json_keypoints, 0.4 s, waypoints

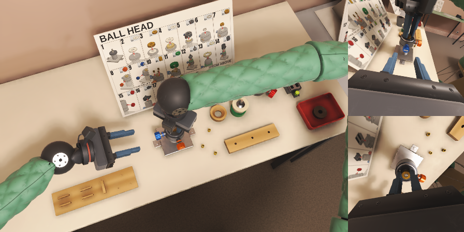R 590 18 111, 0 0 -100, -69 -72 0, 21. L 577 148 107, 9 -93 -35, -100 -9 0, 45. Camera 295 99 950, 36 -10 -93, -26 -97 0
{"right": {"points": [589.2, 17.4, 231.1, 603.9, 32.5, 111.2, 575.4, 2.6, 111.0]}, "left": {"points": [567.1, 260.6, 148.8, 544.9, 145.4, 107.5, 609.8, 151.4, 107.3]}}

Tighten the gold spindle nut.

{"right": {"points": [587.9, 17.8, 230.8, 610.0, 35.9, 110.9, 566.6, -0.1, 110.7]}, "left": {"points": [567.2, 260.3, 149.0, 545.0, 145.2, 107.5, 610.0, 151.3, 107.3]}}
